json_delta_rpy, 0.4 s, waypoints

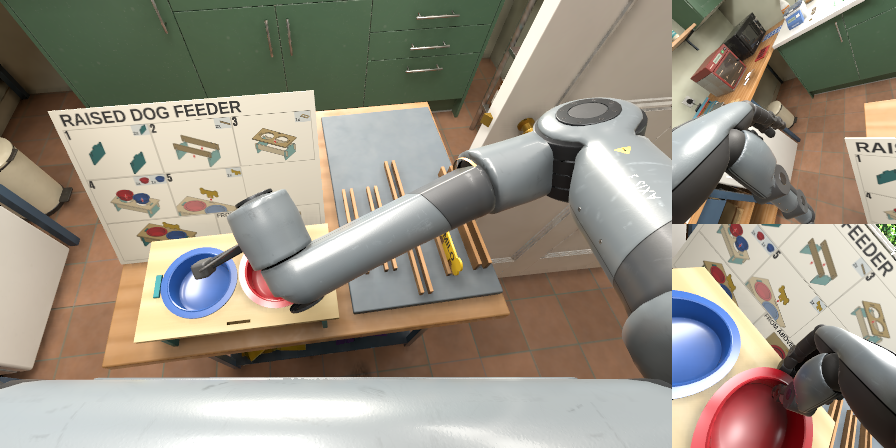R 377 120 110, -5 -5 -100, 92 38 -7, 1, tips 17 36 123, 24 54 123, 6 54 123, -13 37 59. L 468 501 333, 0 0 -100, -71 -70 0, 96, tips 17 13 122, 29 -106 123, 6 -107 125, -18 -107 121. Base. Head 0 60. Camera 117 0 625, 50 0 -86, 0 -100 0

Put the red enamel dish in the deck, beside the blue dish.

{"right": {"position": {"x": 1.1, "y": 0.5, "z": 1.3}, "grip": 0.35, "thumb": {"thumb_x": -0.1, "thumb_y": -18.0, "thumb_z": 0.0}, "index": {"index_x": 1.2, "index_y": 18.3, "index_z": 1.0}, "middle": {"middle_x": 0.0, "middle_y": 16.8, "middle_z": 1.0}, "ring": {"ring_x": 0.0, "ring_y": 1.0, "ring_z": 4.0}}}
